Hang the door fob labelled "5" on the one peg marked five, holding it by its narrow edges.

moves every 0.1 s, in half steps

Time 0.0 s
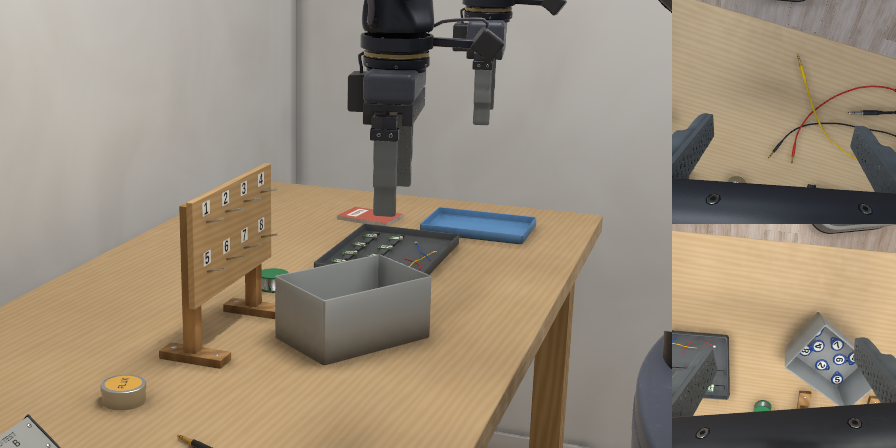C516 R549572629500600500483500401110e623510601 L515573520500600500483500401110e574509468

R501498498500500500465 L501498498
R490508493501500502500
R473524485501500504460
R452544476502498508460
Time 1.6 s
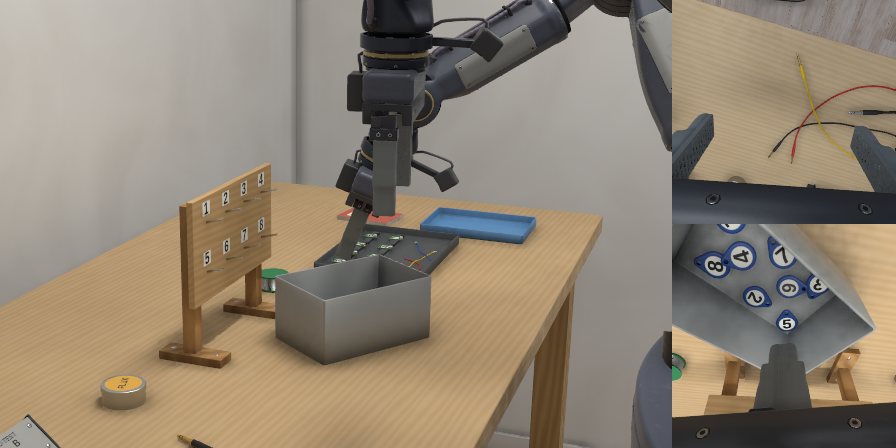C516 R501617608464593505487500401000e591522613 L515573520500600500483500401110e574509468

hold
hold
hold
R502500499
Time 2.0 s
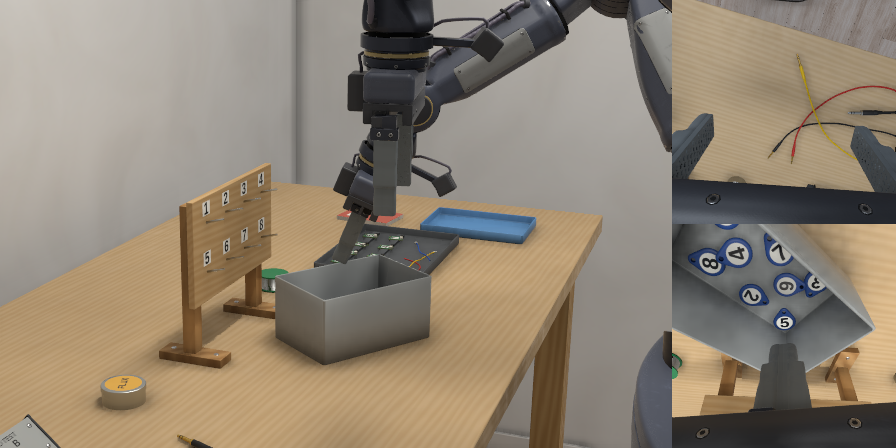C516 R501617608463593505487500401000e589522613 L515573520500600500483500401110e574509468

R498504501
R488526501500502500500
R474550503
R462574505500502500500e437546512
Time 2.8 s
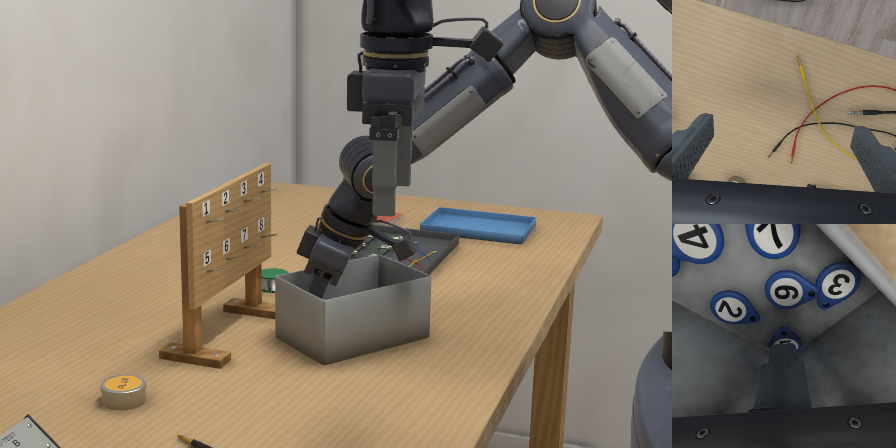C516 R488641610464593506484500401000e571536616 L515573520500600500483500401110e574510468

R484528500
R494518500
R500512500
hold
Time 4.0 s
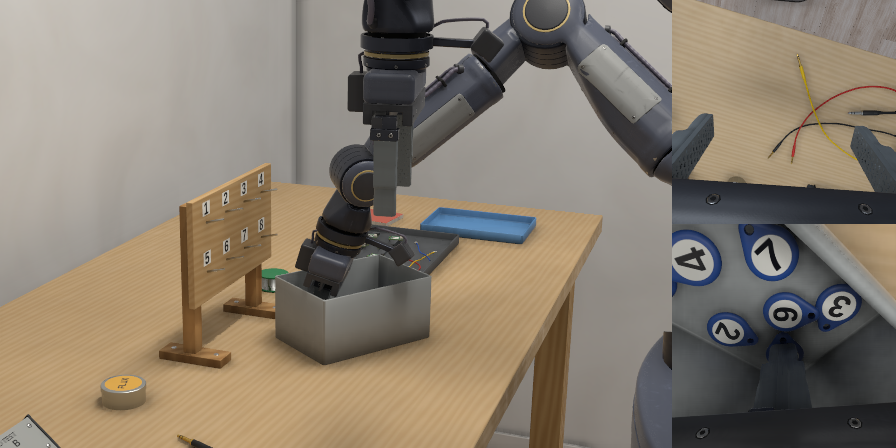C516 R491644609473596505484500401000e568539616 L515573520500600500483500401110e574510468

R520508498497500488500
R514506498
hold
R508498498
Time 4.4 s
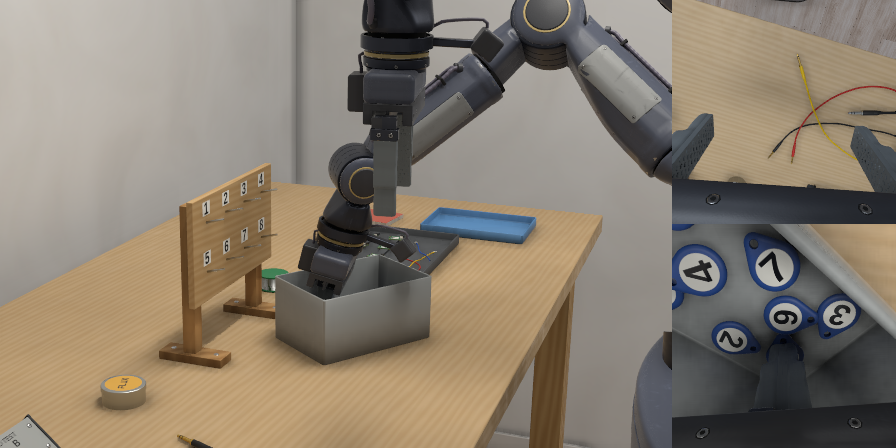C516 R493644609477597504484500401000e568539617 L515573520500600500483500401110e574510468

R504490499499500498536
R496488499501500502500
R490492501502500506500
R488494501502500506500
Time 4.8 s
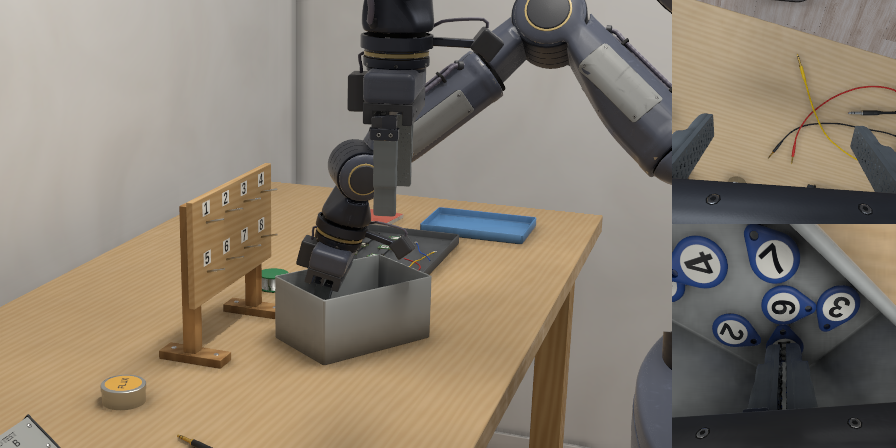C516 R492643609475597504484500401010e569539616 L515573520500600500483500401110e574510468

R488496501502500506500
hold
R499498498
hold
hold
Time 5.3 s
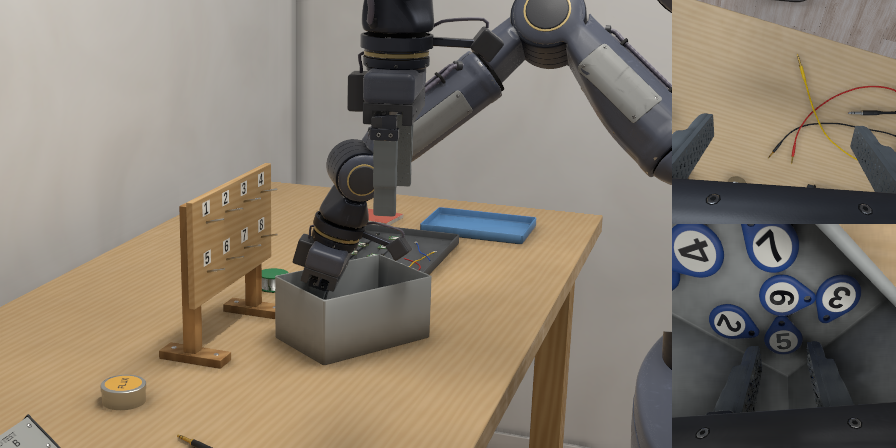C516 R490642609473596505484500401036e568539616 L515573520500600500483500401110e574510468

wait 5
R504496499
hold
hold
R501500498
R499506498
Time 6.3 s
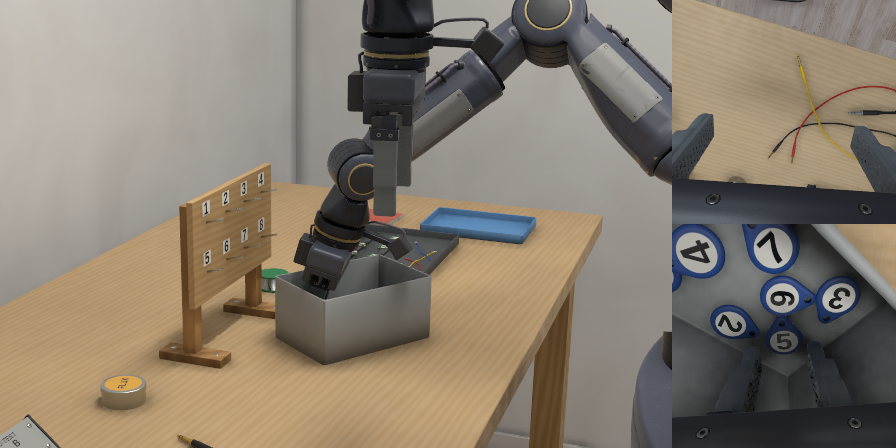C516 R490642609473596505484500401036e569539616 L515573520500600500483500401110e574510468

R499510498
R499510498
R502508499
R502504499
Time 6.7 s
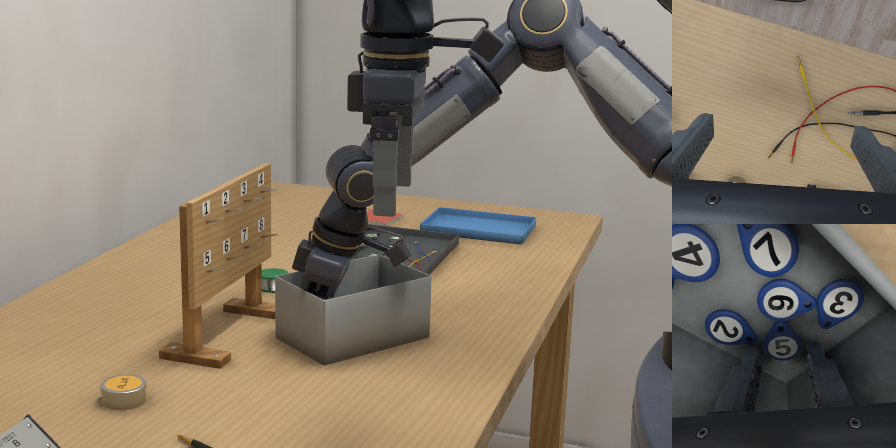C516 R490644609473596505484500401036e567540616 L515573520500600500483500401110e574510468

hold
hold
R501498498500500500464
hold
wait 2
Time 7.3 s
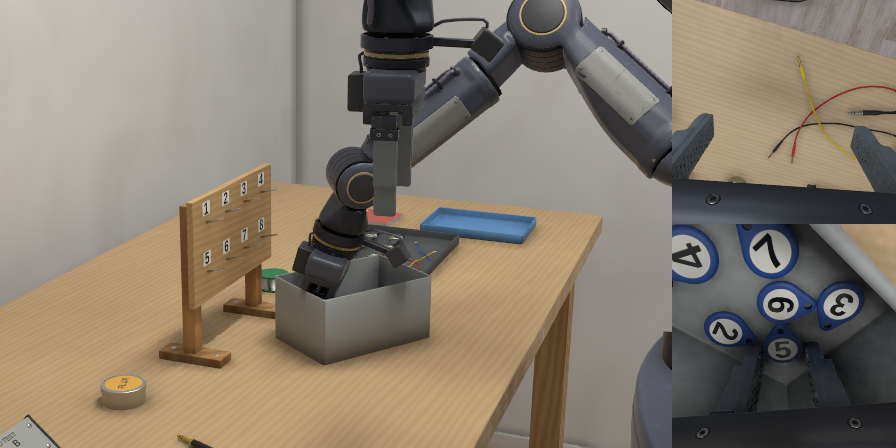C516 R490645609473596505484500401031e567540616 L515573520500600500483500401110e574510468

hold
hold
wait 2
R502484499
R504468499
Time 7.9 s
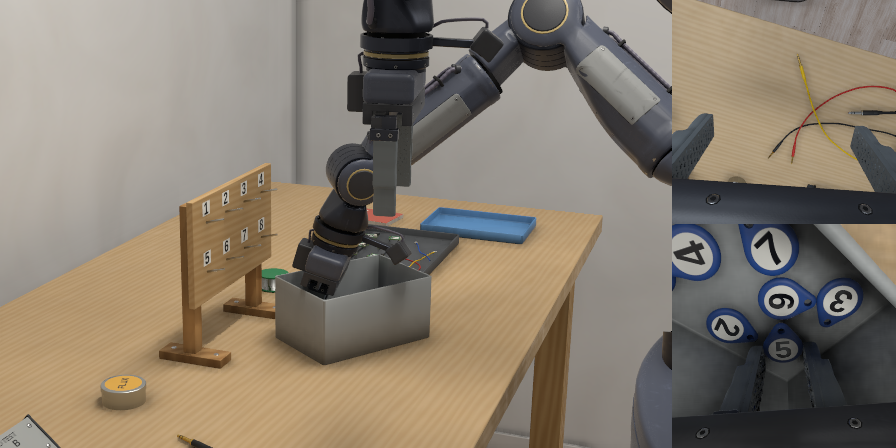C516 R490643609473596505484500401030e568539616 L515573520500600500483500401110e574510468

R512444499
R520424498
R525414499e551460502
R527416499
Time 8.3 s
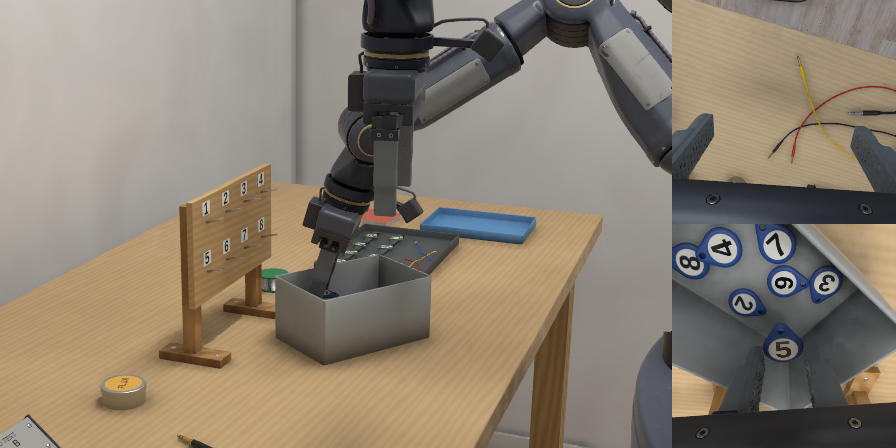C516 R494627609473596505484500401030e576532616 L515573520500600500483500401110e574510468

R525426499500500500500
R520440498
R514466498
R506488498
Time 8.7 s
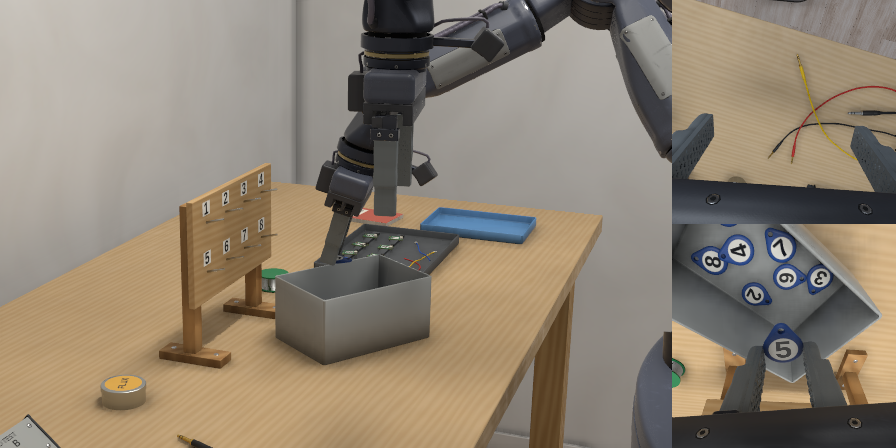C516 R498617609473596505484500401030e584526615 L515573520500600500483500401110e574510468

hold
hold
R495496489505488503500
R489494476512472507500
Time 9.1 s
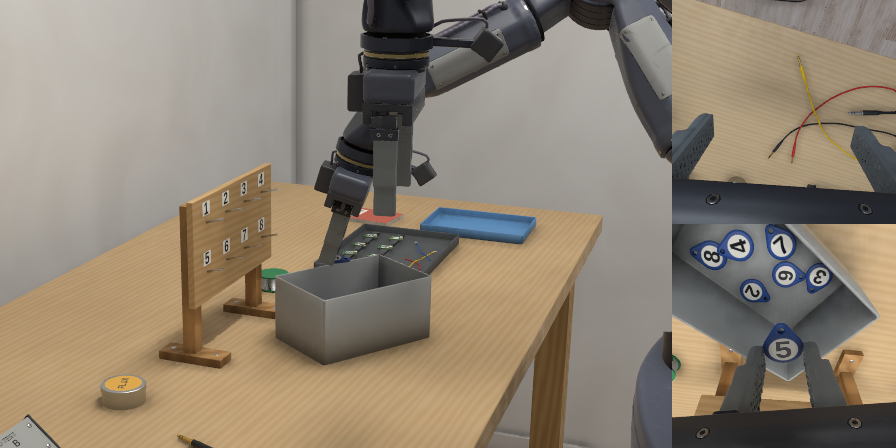C516 R497616608471596505490502401030e584526614 L515573520500600500483500401110e574510468

R484492467519458509500
R482490466526448509500
R483492468527442509500
R483492469527444509500
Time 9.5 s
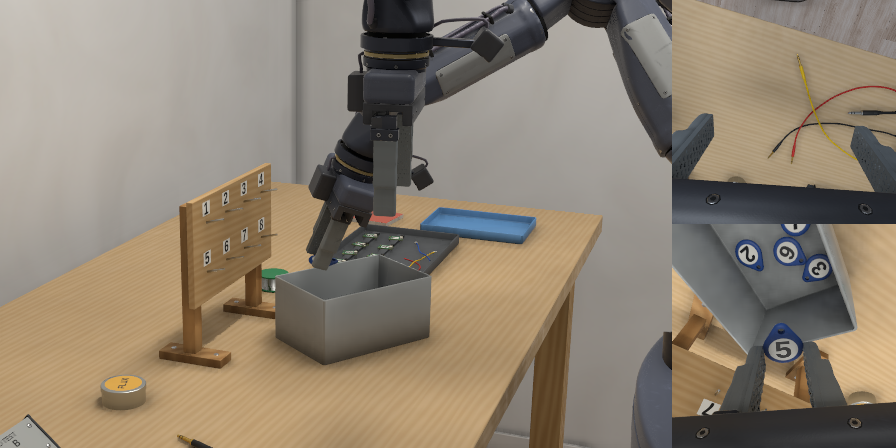C516 R493615601462592509528521406030e583525612 L515573520500600500483500401110e574510468

R484492471531444508500
R484492473533446507500
R487494475533448507500
R487492477535446507500e493500496
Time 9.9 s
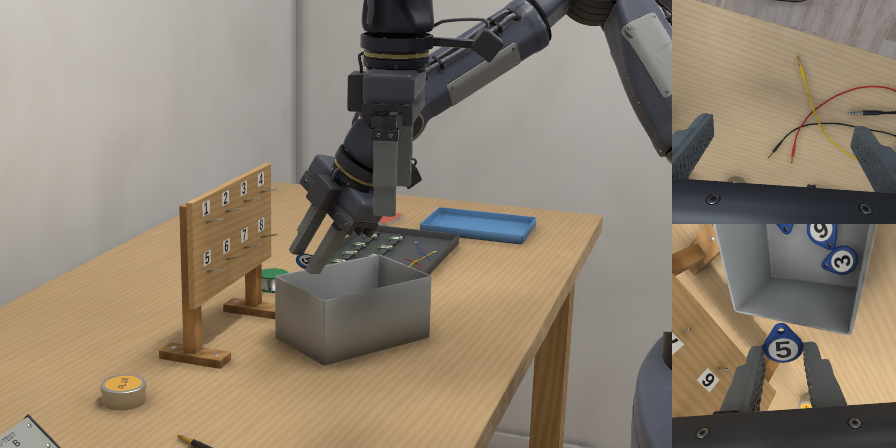C516 R489614595452587514559544432030e582524610 L515573520500600500483500401110e574510468

R487492477537446506500
R486492479539450506500
R487492477541450505500
R487492477540452503500
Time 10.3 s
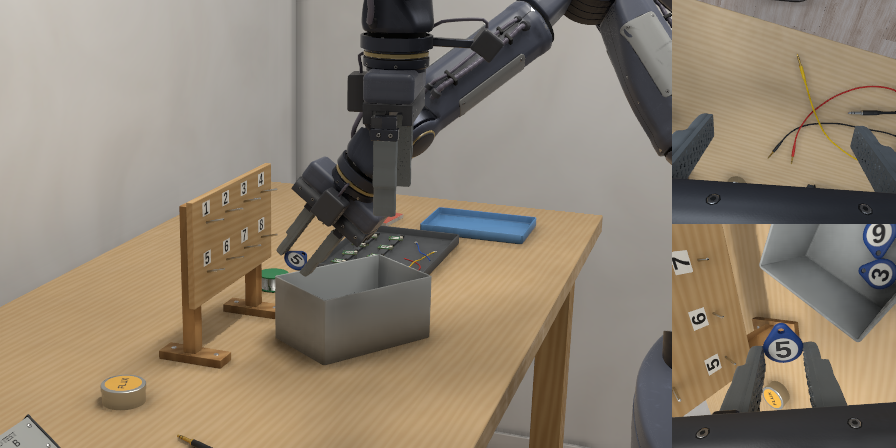C516 R486613591444581518575559468030e580524608 L515573520500600500483500401110e574509468

R487494477542452503500
R486494481542454503500
R487496483544456502500
R485498483546454502500
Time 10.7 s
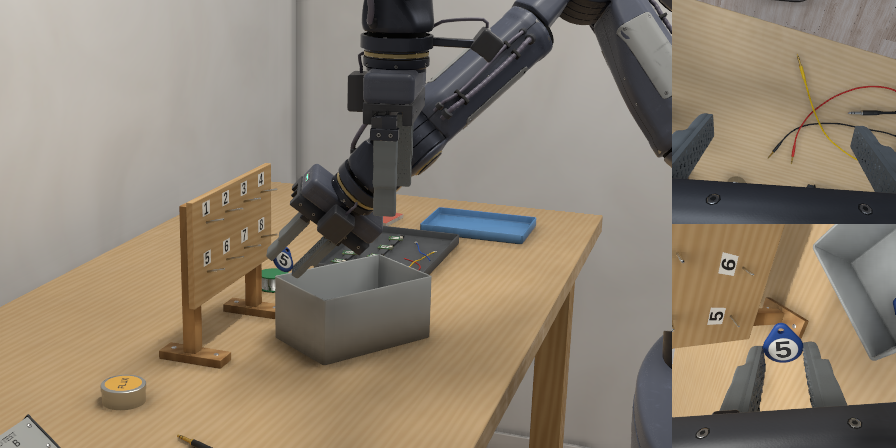C516 R483612587435573522576562522030e577523604 L515573520500600500483500401110e574509468

R484500488548456501500
R483502492550458500500
R484506494550460500500
R481508499549462499500e475514492
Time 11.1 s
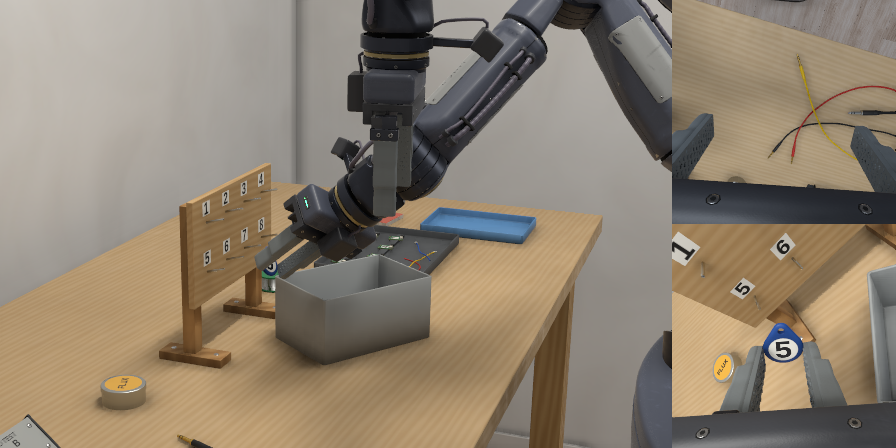C516 R478613585427564526562545564030e573525601 L515573520500600500483500401110e574509468

R480512502551464498500e473518493
R477514507551464498500
R477516507549468499500
R477518508543474498500
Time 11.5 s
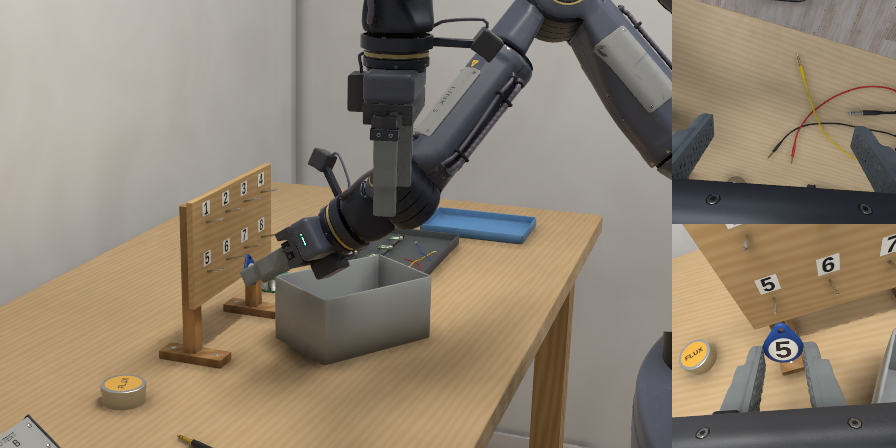C516 R473617587421555529543515589030e567528599 L515573520500600500483500401110e574510468

R481516507535480498500
R485512506527486499500
R492506502513492501500
hold
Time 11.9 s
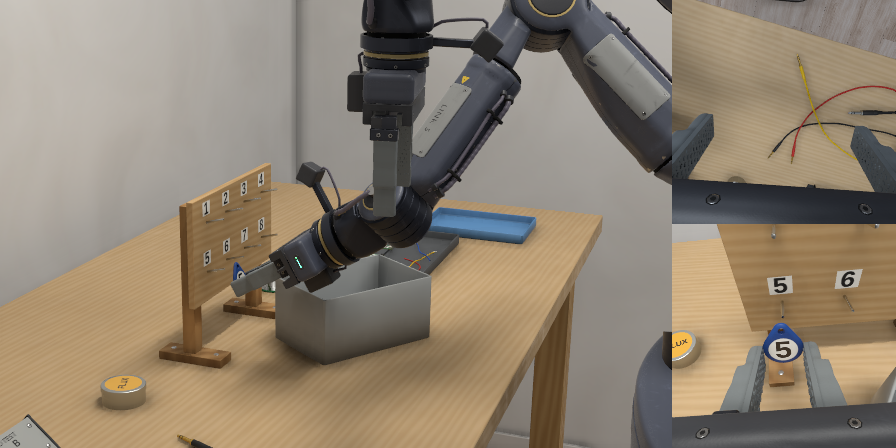C516 R470619588419550530535500594030e563531597 L515573520500600500483500401110e574510468

R502500501500500500500
hold
R502498499
R498500501
R495500504
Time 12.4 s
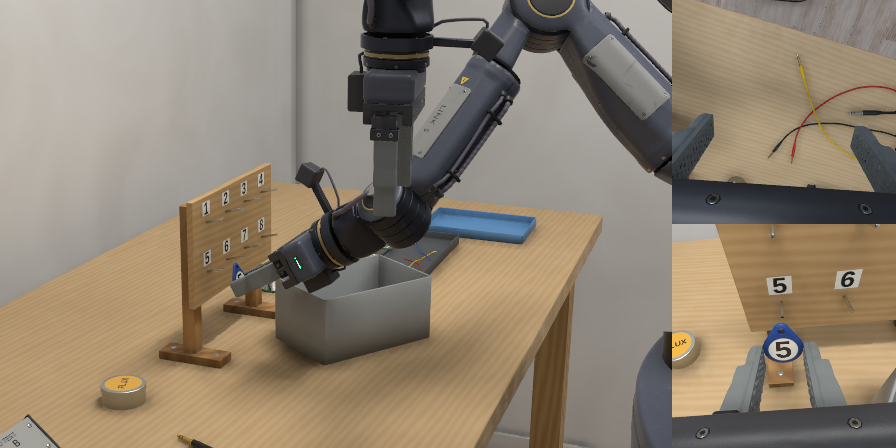C516 R470620588419551530535500594030e563532597 L515573520500600500483500401110e574510468

R493502504
R491502505
R491502505
R493502504
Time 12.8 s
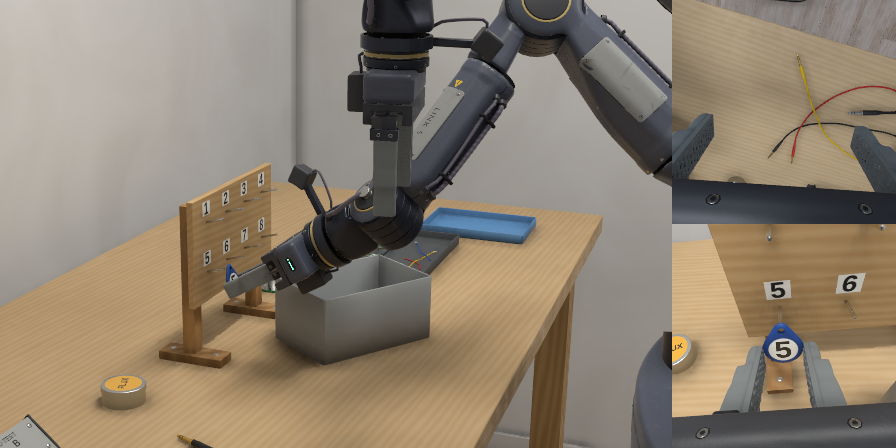C516 R467620589419551530535500594030e562533597 L515573520500600500483500401110e574510468

R493500504
R492500502
R492500502
R492502502
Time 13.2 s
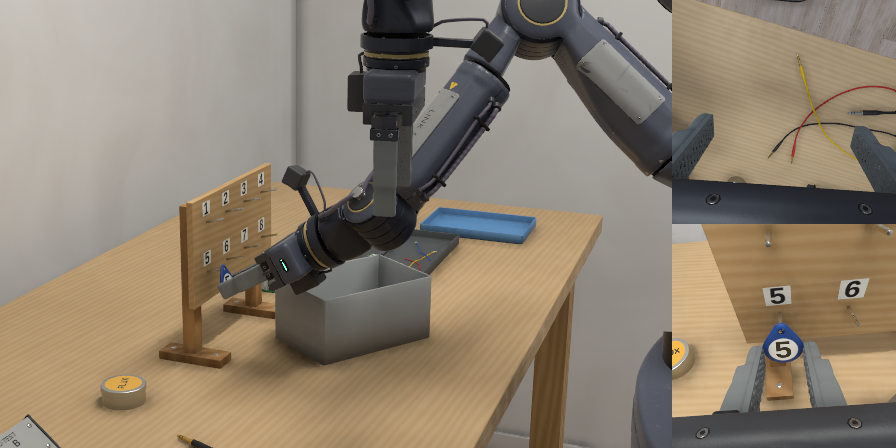C516 R465621590419551530535500594030e561534597 L515573520500600500483500401110e574510468

R492502502
R492500502
R493500504
R493500504
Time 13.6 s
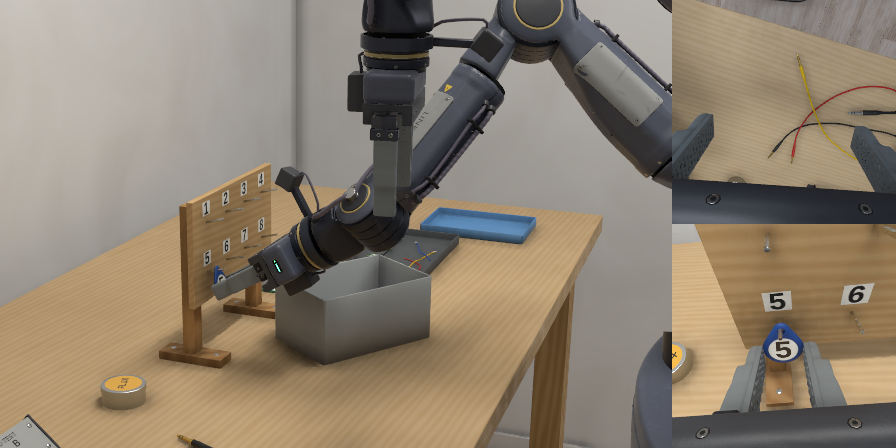C516 R463622591419551530535500594030e560535597 L515573520500600500483500401110e574510468

R492500502
R496500501
R500500500
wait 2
R502498499500500500518
hold
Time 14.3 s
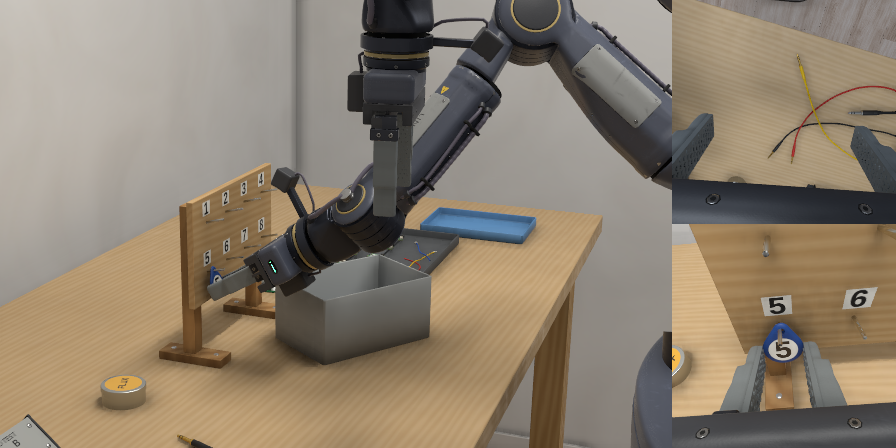C516 R462622591419551530535500594030e559536597 L515573520500600500483500401110e574510468

hold
hold
hold
hold
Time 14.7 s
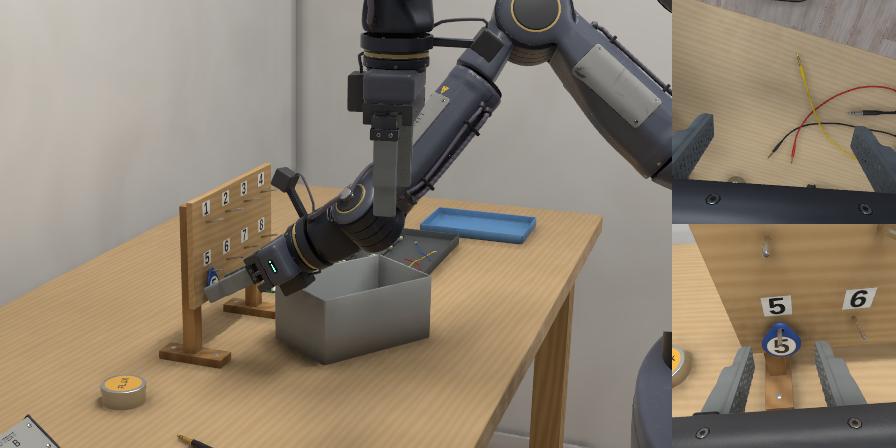C516 R462622591419551530535500594048e559536597 L515573520500600500483500401110e574510468

R506496498
R521486492
R537474485
R552454479
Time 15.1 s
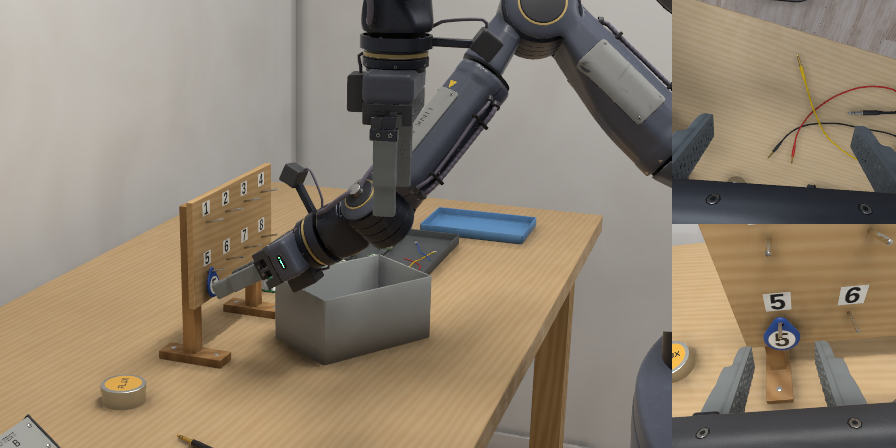C516 R465620590419551530535500594048e562533597 L515573520500600500483500401110e574510468

R558442477
R555438480
R546444485
R536452488
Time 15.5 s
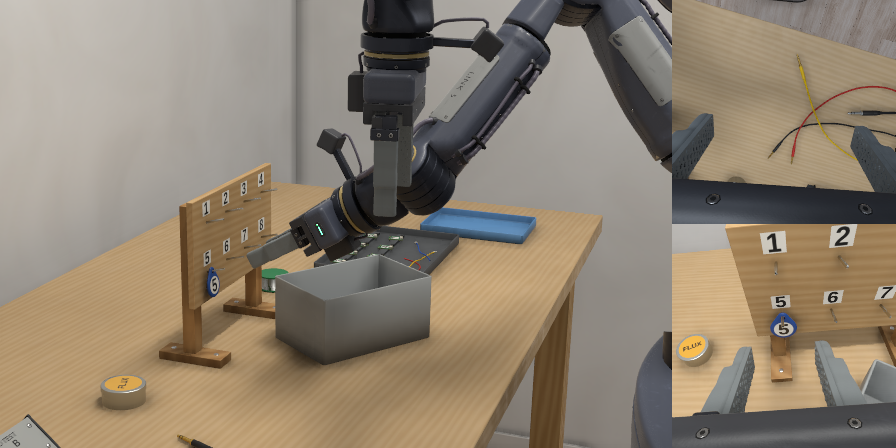C516 R477607586419550530535500594048e574522596 L515573520500600500483500401110e574510468

R524468491
R511484495
hold
hold
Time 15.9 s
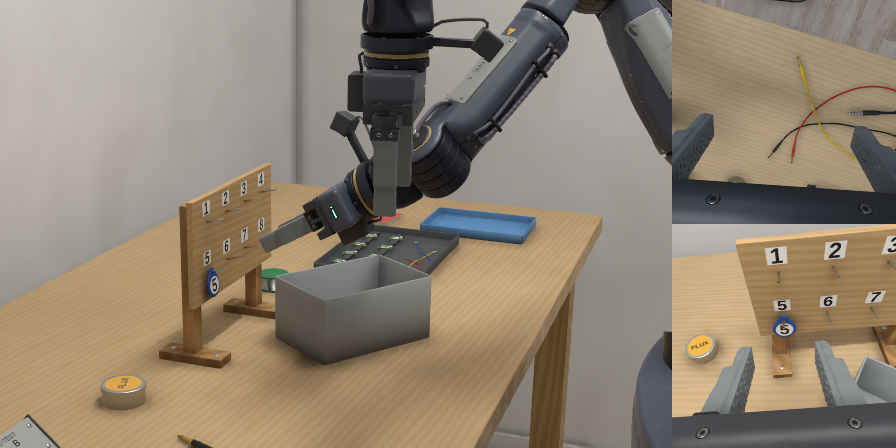C516 R480603584419551530535500594048e578520595 L515573520500600500483500401110e574510468

hold
hold
hold
hold
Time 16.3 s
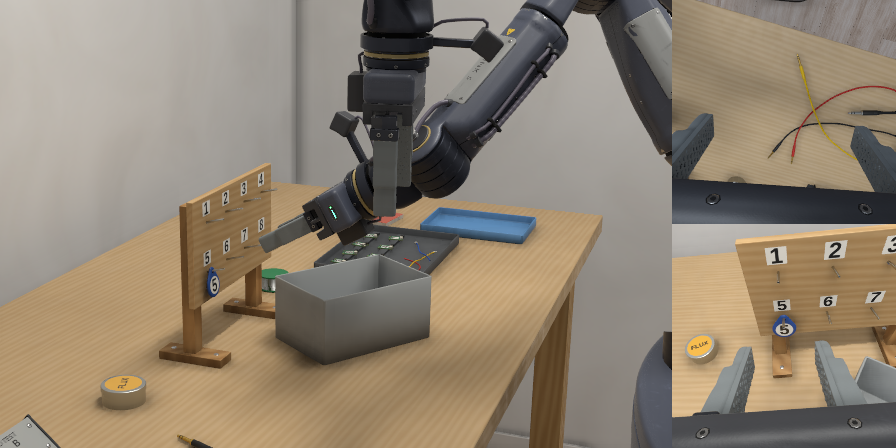C516 R480603585419551530535500594048e578520595 L515573520500600500483500401110e574510468

hold
hold
hold
hold
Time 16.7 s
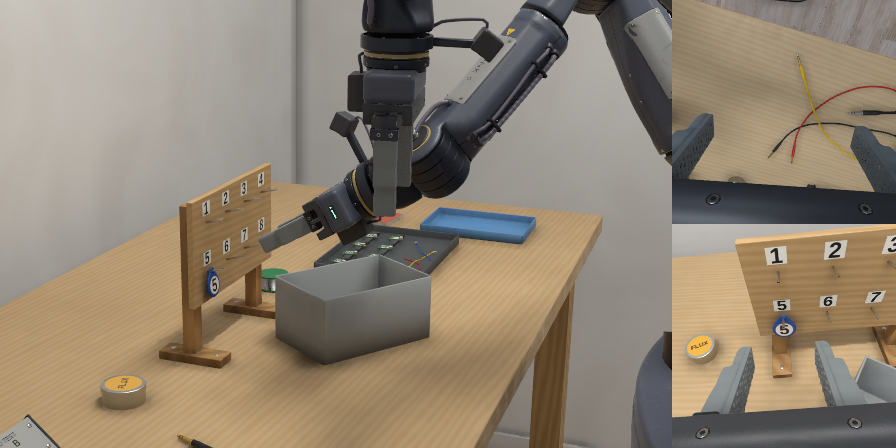C516 R480603585419551530535500594048e578520595 L515573520500600500483500401110e574510468

done
